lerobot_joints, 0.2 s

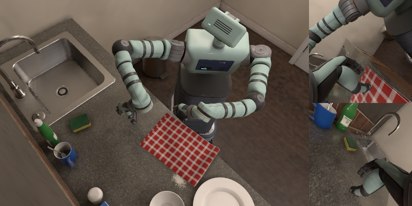R joints 135 91 -120 103 -145 143 -93, 458 -458 86, 0 0 -100, -44 -90 0, 38, tips 13 14 105, 17 65 106, 4 64 105. L joints 106 12 -55 64 143 -97 -38, 445 -185 78, 9 -16 -98, 76 65 -4, 37, tips 13 -15 104, 18 -65 105, 3 -65 105. Torso joints 157. Camera 1025 -306 1159, -51 -1 -86, -5 100 2
{"right_j1.pos": 134.7, "right_j2.pos": 90.8, "right_j3.pos": -119.6, "right_j4.pos": 102.6, "right_j5.pos": -145.1, "right_j6.pos": 143.2, "right_j7.pos": -93.2, "right_grip.pos": 47, "right_thumb_x.pos": 12.8, "right_thumb_y.pos": 14.1, "right_thumb_z.pos": 104.6, "right_index_x.pos": 17.3, "right_index_y.pos": 64.6, "right_index_z.pos": 105.6, "right_middle_x.pos": 3.6, "right_middle_y.pos": 64.3, "right_middle_z.pos": 105.3, "left_j1.pos": 105.9, "left_j2.pos": 11.6, "left_j3.pos": -55.4, "left_j4.pos": 64.0, "left_j5.pos": 143.0, "left_j6.pos": -97.0, "left_j7.pos": -38.2, "left_grip.pos": 47, "left_thumb_x.pos": 12.8, "left_thumb_y.pos": -14.5, "left_thumb_z.pos": 104.4, "left_index_x.pos": 17.7, "left_index_y.pos": -64.5, "left_index_z.pos": 105.2, "left_middle_x.pos": 3.5, "left_middle_y.pos": -64.7, "left_middle_z.pos": 105.3, "t1.pos": 157.4}

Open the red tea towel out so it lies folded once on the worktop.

{"right_j1.pos": 134.7, "right_j2.pos": 91.9, "right_j3.pos": -121.2, "right_j4.pos": 100.0, "right_j5.pos": -145.5, "right_j6.pos": 145.6, "right_j7.pos": -92.0, "right_grip.pos": 47, "right_thumb_x.pos": 12.9, "right_thumb_y.pos": 13.7, "right_thumb_z.pos": 104.7, "right_index_x.pos": 17.3, "right_index_y.pos": 64.8, "right_index_z.pos": 105.6, "right_middle_x.pos": 3.6, "right_middle_y.pos": 64.5, "right_middle_z.pos": 105.4, "left_j1.pos": 107.5, "left_j2.pos": 5.9, "left_j3.pos": -55.0, "left_j4.pos": 56.3, "left_j5.pos": 145.1, "left_j6.pos": -101.6, "left_j7.pos": -44.1, "left_grip.pos": 47, "left_thumb_x.pos": 13.0, "left_thumb_y.pos": -14.3, "left_thumb_z.pos": 104.4, "left_index_x.pos": 17.6, "left_index_y.pos": -64.8, "left_index_z.pos": 105.3, "left_middle_x.pos": 3.5, "left_middle_y.pos": -65.3, "left_middle_z.pos": 105.0, "t1.pos": 157.3}
